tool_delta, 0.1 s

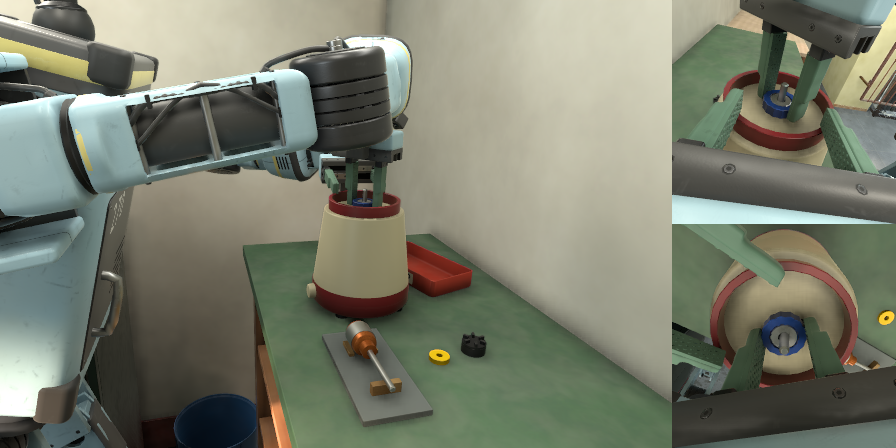R 57 207 805, 0 100 0, 86 0 -51, 39. L 47 194 849, 18 15 -97, -98 0 -18, 76. Base. Camera 399, 1 30 95, 100 -3 0

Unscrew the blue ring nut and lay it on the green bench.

R501500500500500500462 L490500502500497501501 B500500500
